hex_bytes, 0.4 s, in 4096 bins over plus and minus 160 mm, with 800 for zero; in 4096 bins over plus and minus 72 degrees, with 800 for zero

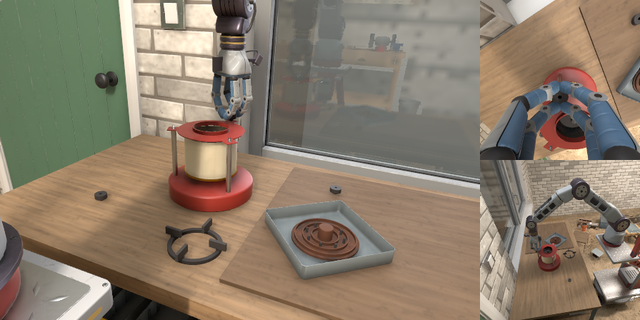R -14 218 817, 0 100 0, 65 0 -76, 0, tips 19 -6 146, 18 6 145, -18 6 146, -18 -5 146. Camera 402, 1 39 92, 100 -4 0

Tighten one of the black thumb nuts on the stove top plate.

8057FE8018007FDC18FA08067618368008D18548008DF851800721855
